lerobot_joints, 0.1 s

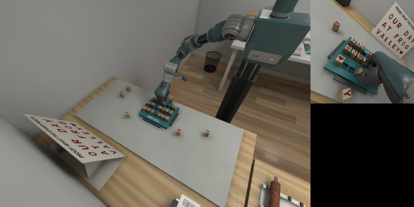R joints -34 49 24 117 47 -52 10, 389 -400 878, 4 1 -100, 100 -2 4, 6, tips 15 33 124, 16 63 125, 6 45 63, -11 43 56, -22 42 51. Torso joints 766. Base. Camera 947 -89 1572, -56 -38 -74, -52 85 -4
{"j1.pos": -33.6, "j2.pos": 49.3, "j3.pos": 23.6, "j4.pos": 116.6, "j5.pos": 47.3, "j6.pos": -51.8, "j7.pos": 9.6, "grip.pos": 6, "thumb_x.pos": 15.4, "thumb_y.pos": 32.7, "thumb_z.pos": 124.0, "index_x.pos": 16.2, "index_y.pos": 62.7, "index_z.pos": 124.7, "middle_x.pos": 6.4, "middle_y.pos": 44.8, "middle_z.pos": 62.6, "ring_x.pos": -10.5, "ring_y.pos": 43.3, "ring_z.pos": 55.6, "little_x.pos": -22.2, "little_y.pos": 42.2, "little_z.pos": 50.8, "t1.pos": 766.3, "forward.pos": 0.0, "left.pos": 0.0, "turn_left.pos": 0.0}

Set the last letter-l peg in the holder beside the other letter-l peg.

{"j1.pos": -33.6, "j2.pos": 49.3, "j3.pos": 23.5, "j4.pos": 116.5, "j5.pos": 47.3, "j6.pos": -51.9, "j7.pos": 9.5, "grip.pos": 0, "thumb_x.pos": 16.4, "thumb_y.pos": 36.7, "thumb_z.pos": 123.0, "index_x.pos": 16.2, "index_y.pos": 58.7, "index_z.pos": 123.7, "middle_x.pos": 6.4, "middle_y.pos": 44.6, "middle_z.pos": 62.8, "ring_x.pos": -10.8, "ring_y.pos": 43.6, "ring_z.pos": 55.3, "little_x.pos": -21.5, "little_y.pos": 41.4, "little_z.pos": 50.6, "t1.pos": 766.2, "forward.pos": 0.0, "left.pos": -0.2, "turn_left.pos": 0.0}
